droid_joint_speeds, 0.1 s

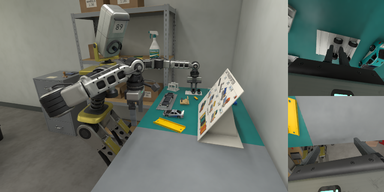R joints 148 86 -126 125 106 -106 40, 302 -355 969, 0 0 -100, 0 -100 0, 110. L joints 87 35 -91 36 -90 86 -92, 593 386 824, 0 0 -100, 100 -7 0, 18. Torso joints 312. Base. Camera 460 -941 1294, -20 91 -37, 98 20 -4

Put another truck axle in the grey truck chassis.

[0.00, 0.00, 0.00, 0.00, 0.00, 0.00, 0.00, 0.00, 0.00, 0.00, 0.00, 0.00, 0.00, 0.00, 0.00, 1.00, 0.000, 0.000, 0.000, 0.00]
